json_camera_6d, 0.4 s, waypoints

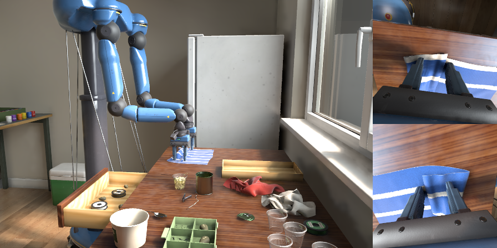R -34 179 1611, 0 99 17, -98 -3 18, 45. L 7 141 1833, 0 99 17, 98 3 -18, 45. Base. Camera 1215, 0 -99 -17
{"right": {"position": [-0.034, 0.179, 1.611], "rotation": [-0.178, 0.169, -0.969, -0.984, -0.033, 0.175], "gripper": 0.045}, "left": {"position": [0.007, 0.141, 1.833], "rotation": [0.181, -0.165, 0.969, 0.983, 0.034, -0.178], "gripper": 0.045}, "base": [0.000, 0.000, 0.000]}

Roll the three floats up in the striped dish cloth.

{"right": {"position": [-0.038, 0.179, 1.612], "rotation": [-0.176, 0.174, -0.969, -0.984, -0.034, 0.173], "gripper": 0.039}, "left": {"position": [0.003, 0.140, 1.834], "rotation": [0.180, -0.168, 0.969, 0.984, 0.036, -0.176], "gripper": 0.039}, "base": [0.000, 0.000, 0.000]}
